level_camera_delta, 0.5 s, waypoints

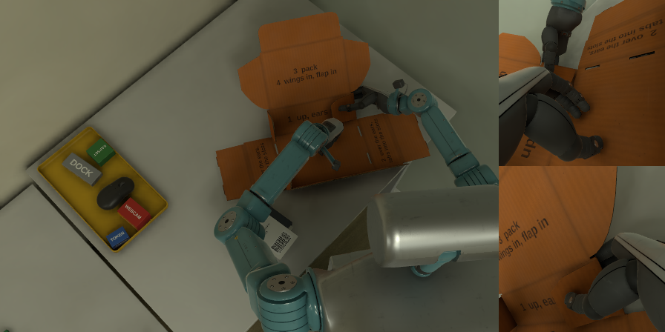R 248 1381 794, -94 21 -27, -12 52 84, 16, tips 16 32 123, 21 64 124, 4 63 124. L 206 1403 682, 0 100 1, -57 1 -82, 38, tips 15 -20 124, 21 -73 125, 4 -74 125. Base. Camera 2180, -1 92 40, 100 1 0

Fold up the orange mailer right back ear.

R500501500500500500484t500506499i500494499m500497500 L498509499499500500485t500496500i500501500m500501501 B500500500
